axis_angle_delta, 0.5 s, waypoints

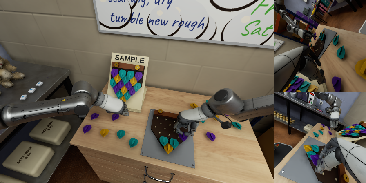R 465 -171 71, -21 4 -98, 21 98 -1, 0, tips 18 41 122, 19 59 123, 7 48 68, -11 46 61. L 550 133 74, 40 -13 -91, 18 98 -6, 5, tips 17 -35 122, 18 -66 124, 7 -47 79, -11 -43 71. Base. Camera 138 8 636, 72 7 -69, 9 -100 0

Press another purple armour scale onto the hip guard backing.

right position: 0.6 0.8 -2.3; rotation: -0.06 -0.28 -0.96 0.6; thumb: 0.2 2.3 -1.2; index: 0.5 -2.1 -1.4; middle: 0.0 0.0 0.0; ring: 0.0 0.0 0.0
left position: 1.6 3.9 -2.6; rotation: -0.30 -0.95 -0.09 5.2; gripper: 0.6; thumb: 0.0 -0.1 0.0; index: 0.0 0.1 0.0; middle: 0.0 0.0 0.0; ring: 0.0 0.0 0.0
base: 0.0 0.0 0.0
